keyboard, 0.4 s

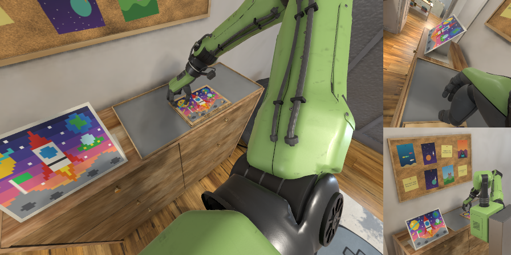R -48 410 454, 1 100 0, -98 1 -18, 27, tips 15 26 124, 23 68 126, 6 68 125, -10 40 66. Base. Head -40 52. Camera 539, 0 79 62, 100 0 0

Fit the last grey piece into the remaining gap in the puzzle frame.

> a33 r36 s21 i3 e7
